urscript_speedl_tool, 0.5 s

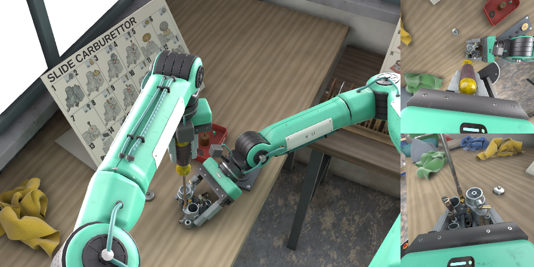R -33 1033 648, -74 47 -49, -55 0 83, 75. L -41 803 634, 1 100 -7, 97 0 24, 31. Base. Camera 1053, -1 76 65, 100 1 0

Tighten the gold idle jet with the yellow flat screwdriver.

speedl(in_tool([0.000, 0.000, 0.000, 0.00, 0.00, 0.00]), a=5) # right
rq_move(104) # right
speedl(in_tool([0.001, -0.002, 0.000, 0.16, -0.01, 2.00]), a=5) # left
rq_move(255) # left
set_base([0.000, 0.000, 0.000])
